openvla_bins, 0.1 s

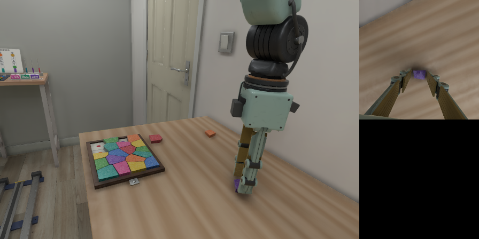R 170 151 516, -7 93 37, -9 36 -93, 57. Camera 356, 7 -93 -37

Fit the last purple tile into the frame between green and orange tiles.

128 129 128 128 128 128 83
